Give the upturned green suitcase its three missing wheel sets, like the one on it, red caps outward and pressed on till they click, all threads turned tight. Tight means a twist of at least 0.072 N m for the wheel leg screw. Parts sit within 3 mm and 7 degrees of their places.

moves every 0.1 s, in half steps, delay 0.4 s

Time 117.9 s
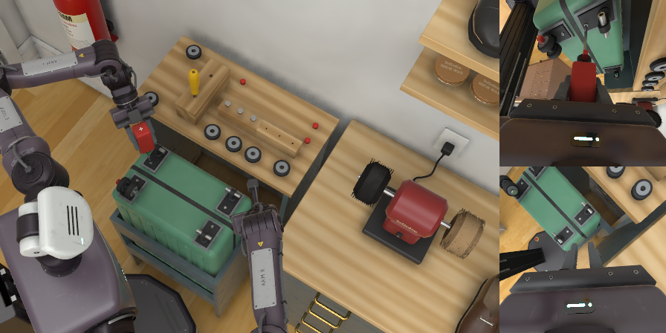C566 R511871380481590538595507532020e520784282 L442880437531575442589499546042e354812444

L498510496
hold
L498510496
hold
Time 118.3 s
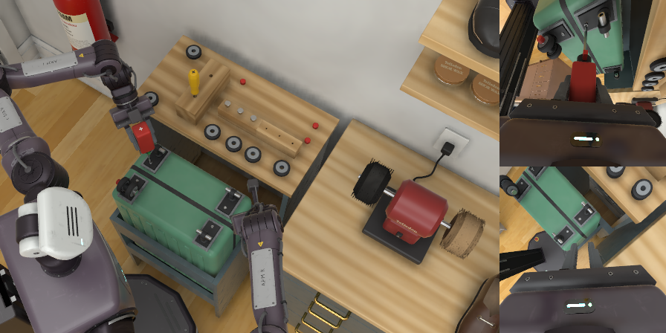C566 R511872381481590538595507532020e520784282 L442880437531575442589500546042e354812444

L498510496
hold
L498510496
hold
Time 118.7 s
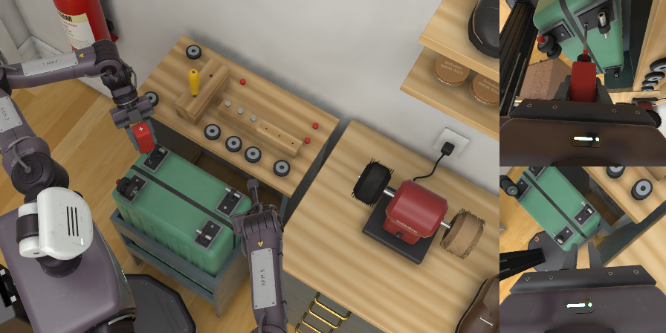C566 R511872381481590538595507532020e520784282 L442880437531575442589500546042e354812444

L498510496
hold
L498510496
hold
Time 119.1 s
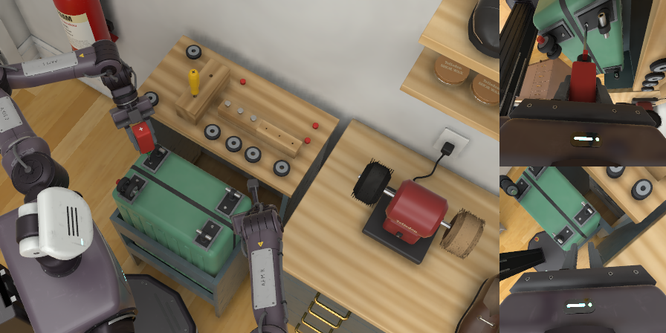C566 R511872381481590538595507532020e520784282 L442880437531575442589500546042e354812445

L498510496
hold
L498510496
hold
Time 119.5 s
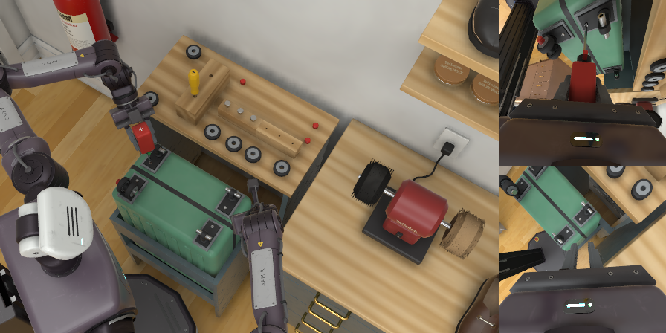C566 R511872381481590538595507532020e520784282 L442880437531575441589500546042e354812445

hold
L498510496
hold
hold
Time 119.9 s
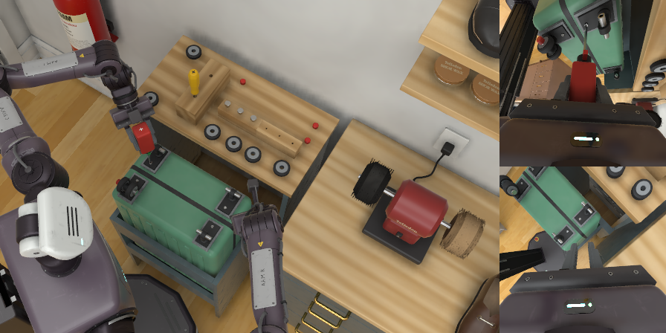C566 R511872381481590538595507532020e520784282 L442881437531575442589500546042e354812445

hold
hold
L498510496
hold
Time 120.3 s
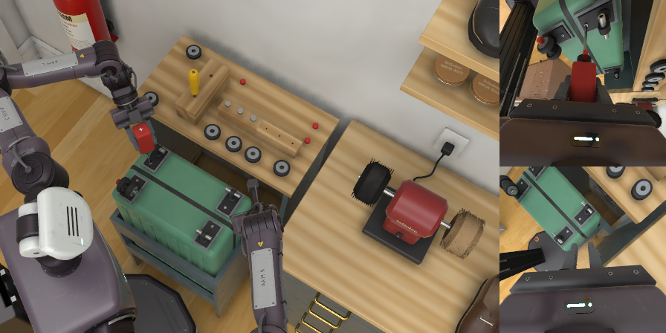C566 R511872381481590538595507532020e520784282 L442881437531575441589500546042e354812445

hold
hold
hold
hold
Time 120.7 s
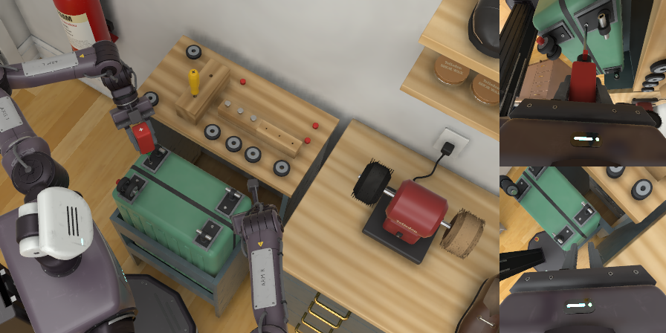C566 R511872380481590538595507532020e520784282 L442881437531575442589500546042e354812445

hold
L498508496
hold
L498510496501502501500
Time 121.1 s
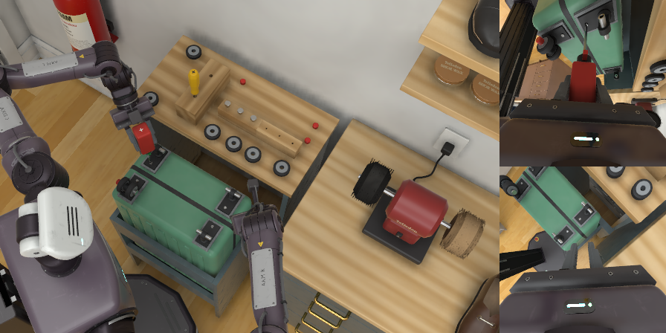C566 R511872381481590538595507532020e520784282 L442881437531575442588500547042e354812444

hold
hold
hold
hold
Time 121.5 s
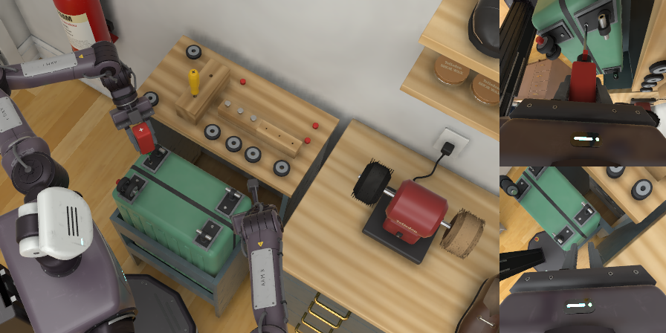C566 R511872381481590538595507532020e520784282 L442881437532575442588500548042e354812444

hold
hold
hold
hold
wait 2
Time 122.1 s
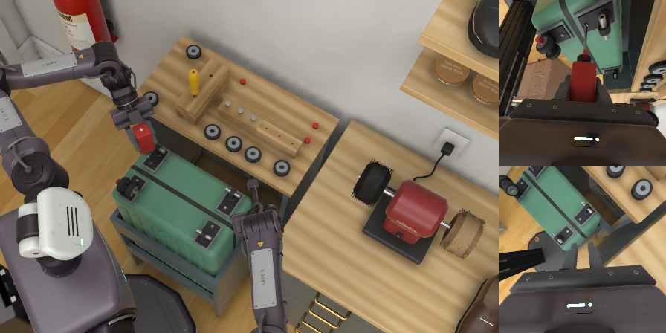C566 R511872380481590538595507532020e520784282 L442881437532575442588500548042e354812444

L498502496
L498496496
L498494496501498501500
L498492496501496501500
L497484497500496500500
L496472499
L497456503
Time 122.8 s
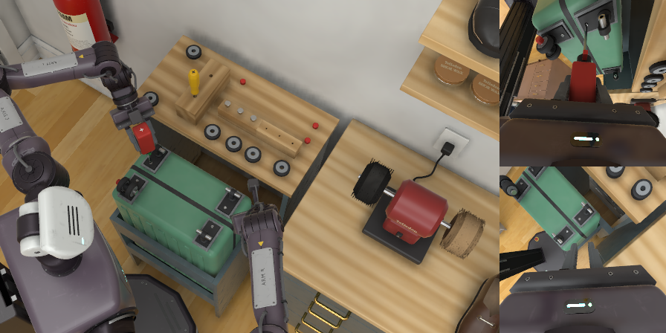C566 R511872381481591538595507532020e520784282 L442881437532575442588500548042e353813444

L498446511500498500500
L497454519
L494466522500496500500
L494472524e507488504
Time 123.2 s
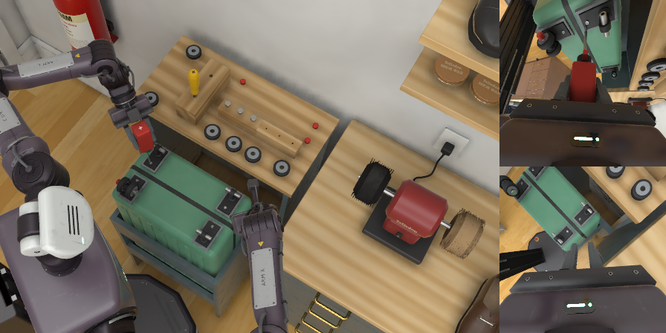C566 R511871381481590538595507532020e520784281 L442876437533575443587500550042e352813443

L493474526500496500500e507482504
L493474526500496500500e506480505
L494474524500496500500e507476504
Re500500503 L495474526500496500500e510472507
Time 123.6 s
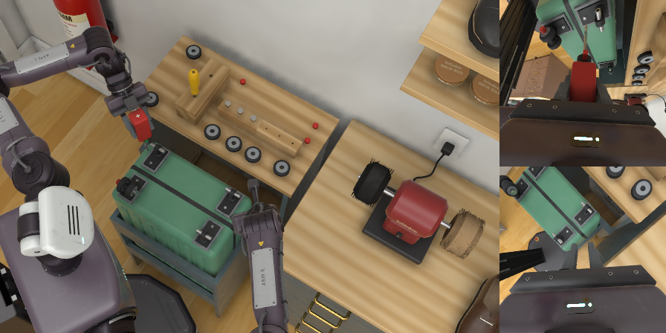C566 R511872381481590538595507532020e520784282 L441868443535575444585500552042e352812443

L497476533500496500500e512472508
L497476533500494500500e513476507
L497476533500494500500e513476507
L497476533501494499500e514474505
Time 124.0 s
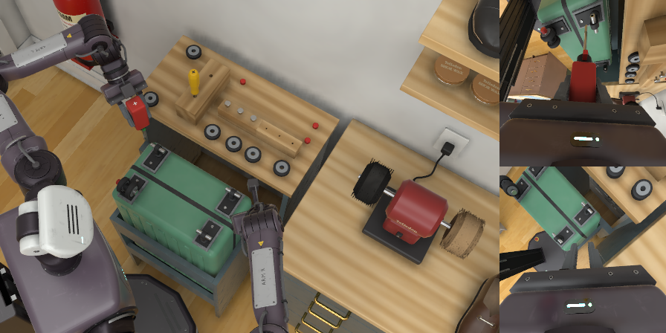C566 R511872381481590538595507532020e520784282 L439863449536575445583500555042e353806444

L497476533501494499500e519476506
L500472535500494500500e523478510
L505472539500492500500e530474511
L508472542500492500500e530466509
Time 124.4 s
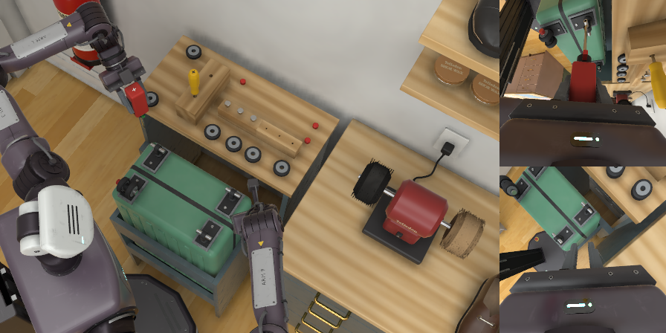C566 R511872381481591538595507532020e520784282 L439858457539575446581500559042e355800444

L509470543501492499500e536454506
L519462553501488499500e544432499
L535454565501484499500e561426499
L552454567501484501500
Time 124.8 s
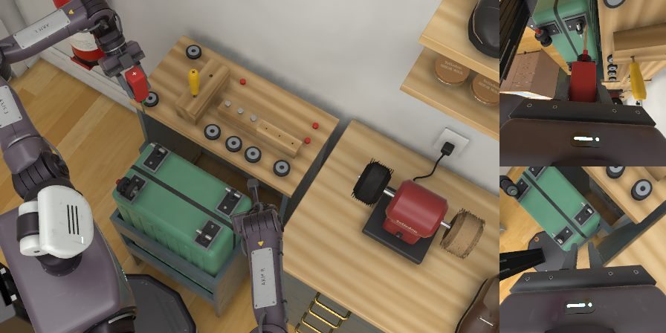C566 R511872381481591538595507532020e520784282 L440853467541575448578501563042e360793446

L568460562501482501500
L582466556501482499500
L591470548501482499500
L601476538501482499500
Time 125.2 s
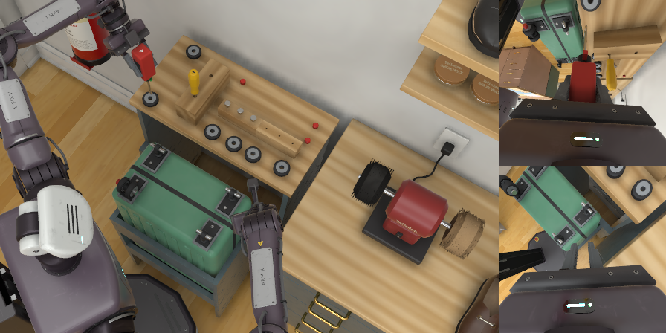C566 R511872381481591538595507532020e520784282 L448844481546575453571501570042e373779446

L609482529501482499500
L596494520501484499500
L571506511501488499500
L538512505501492499500
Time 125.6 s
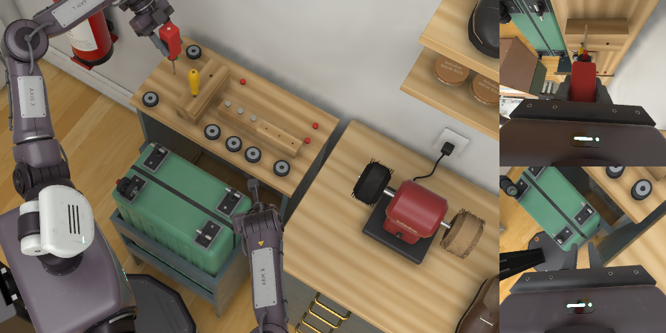C566 R511872381481591538595507532020e520784281 L468839492551575459562501579042e389778449

L513510501
L500504500
L497498497
hold
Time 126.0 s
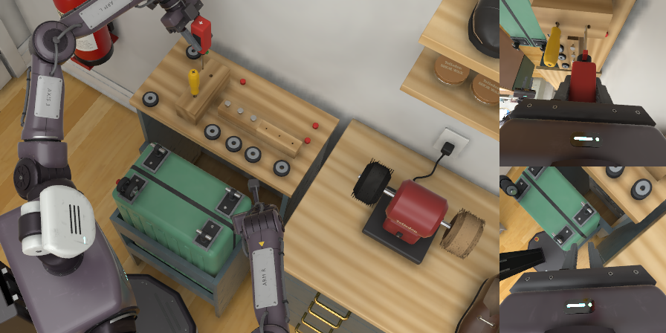C566 R511872381481590538595507532020e520784281 L485841496554575463555501584042e400782451

hold
hold
hold
hold
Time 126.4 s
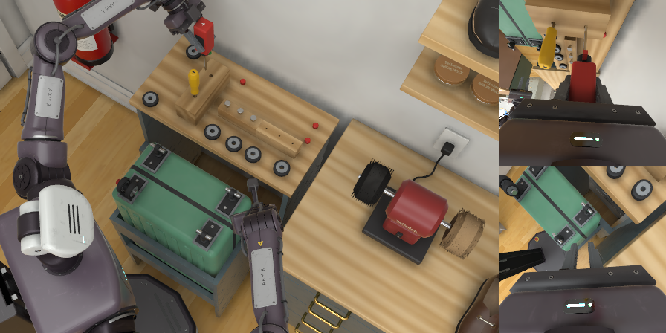C566 R511872381481590538595507532020e520784281 L485842496555575464554500584042e400783451

L495494493
hold
hold
hold
L504498493
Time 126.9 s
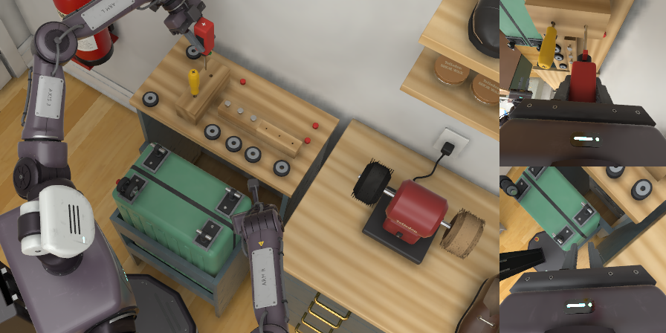C566 R511872381481590538595507532020e520784281 L485842496555575464554500584042e399783451

L509502490500500497500
L514506488
L514510488
L509512490
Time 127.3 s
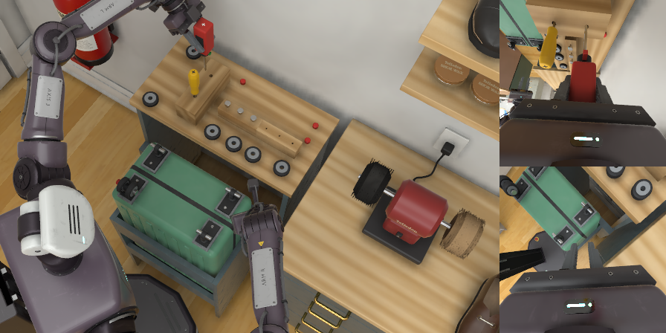C566 R511872381481590538595507532020e520784281 L485842495555575464554500584042e399783451

L503514494
L498524496
L496534496
L497538497
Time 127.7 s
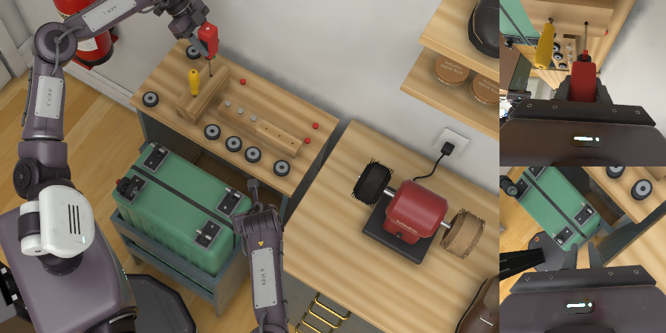C566 R511872381481590538595507532020e520784281 L489845494556575464554500584042e399785452

L498542496
L498540496
L498532496
L498520496
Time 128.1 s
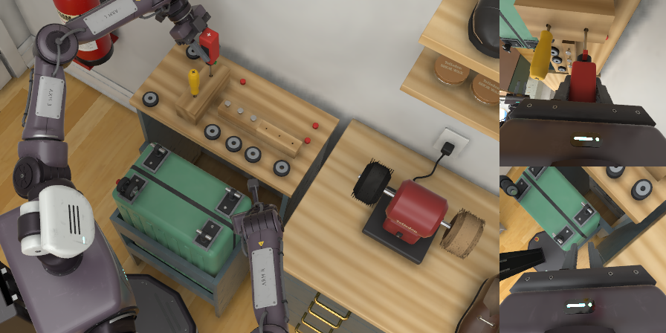C566 R511872381481590538595507532020e520784281 L489853494556575464554500584042e399788453

L497512494
L497504497
L497498497
hold
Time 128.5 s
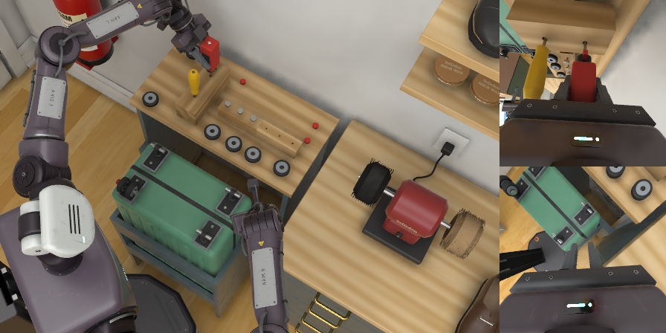C566 R511872381481590538595507532020e520784281 L489861494556575464554500584042e399792454

hold
L498498496500498500520
hold
hold
hold
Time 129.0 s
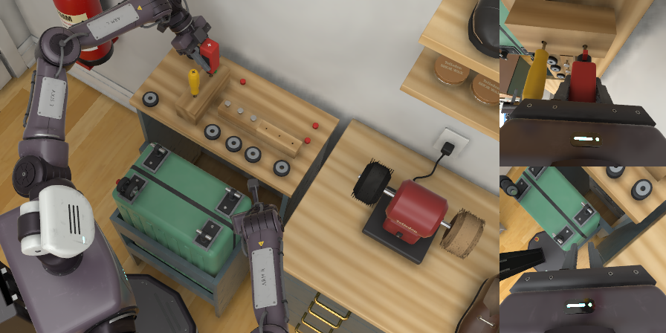C566 R511872381481590538595507532020e520784281 L489862494556575464554500584042e399792454

hold
hold
hold
hold
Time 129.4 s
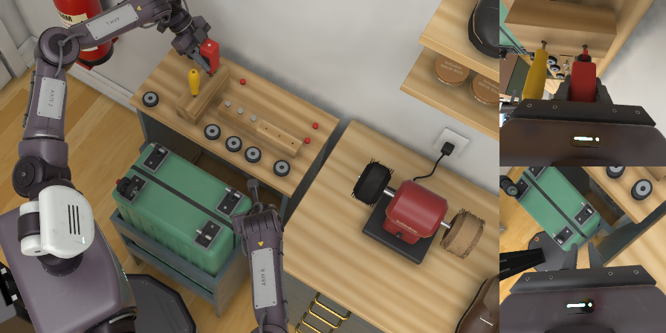C566 R511872381481590538595507532020e520784281 L489862494556575465554500584053e399792454

R503500506500506497540 L494496500
R511504518501514496540 L487496505
R524512539504530490540 L474494511
R540520563506550484540 L460494520501502499500
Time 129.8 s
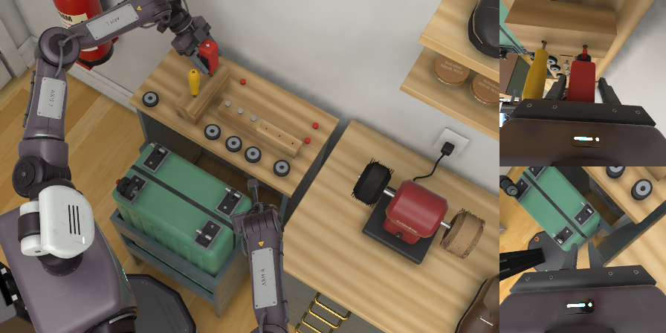C566 R511872381481590538595507532020e520784281 L489862494556575464554500584062e399792454

R550524584513562482540 L453492522511506497504
R558526597520570481528 L448494518524512495500
R559526598528572482500 L450496511542524490500
R560522601535572483500e483550598 L455500502563536485500
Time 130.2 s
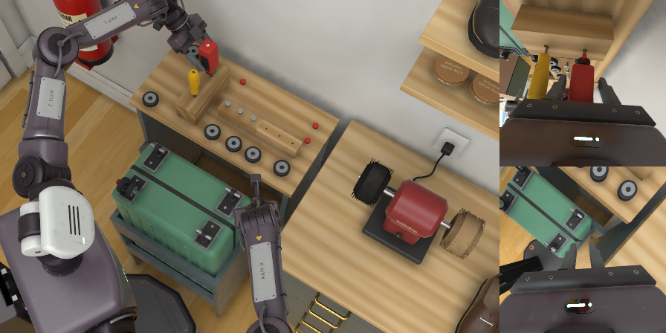C566 R516875390497590542600500509038e520786289 L483861497556575464554499584062e397792454

R558522594539566484500 L462506500577546487500
R550524584540556485500 L469512507585550491500e434502486
R541526565535544489500 L479520516586550495500e447506487
R527524541524528492500 L487526526586550500500
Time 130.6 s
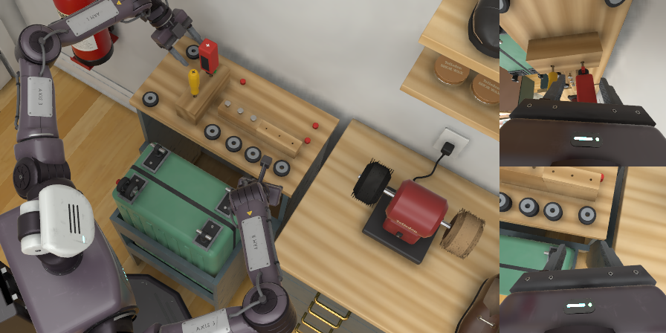C566 R530881412533580551590491456066e518795308 L473861501558579479566470568066e383789452

R514516521514516494500 L490532537587550506500
R506510505 L496538548588550510500
R501504499 L501544558588548516500
L507550569586544522500
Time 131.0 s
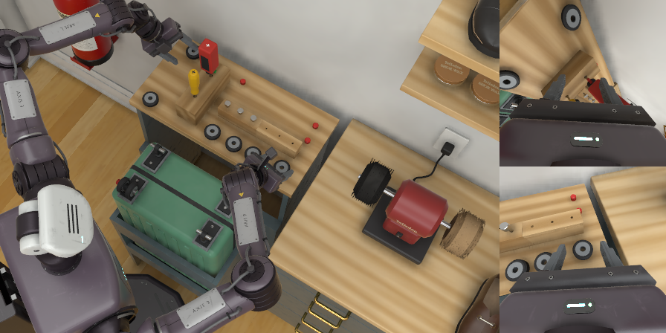C566 R539887427556564553570499428066e513807322 L468866505559580509580441508066e370791450

L513554569579538523500
L514554559565530521500
L512544541543520515500
L507530520523512507500
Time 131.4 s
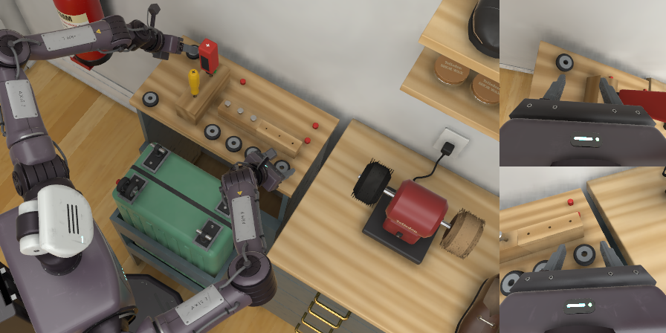C566 R539888428558562553568499426066e512809323 L469877518558571539577467445066e374790451

L502516504510506501500
L500504497
L500498497
hold
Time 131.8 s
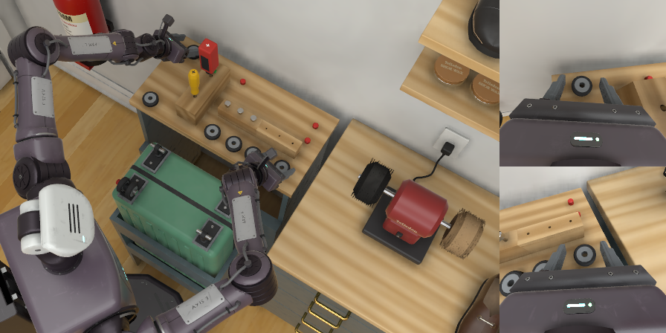C566 R539888428558562553568499426066e512809323 L471887528558563552568499427066e387793454

hold
hold
hold
hold
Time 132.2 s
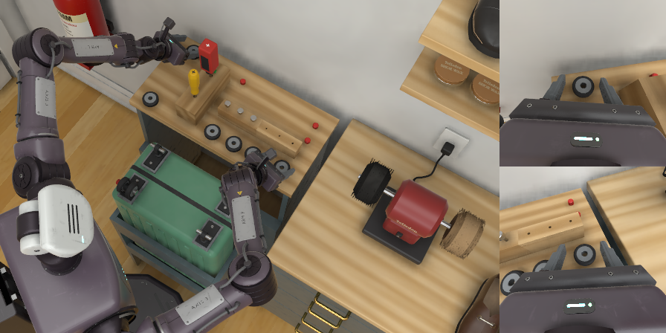C566 R539888428558562553568499426066e512809323 L472888528558562553567499426066e388794454

hold
R500498494
L498496496501500501500
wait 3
R500504497501500501500 L501500499
R500514497 L504506498
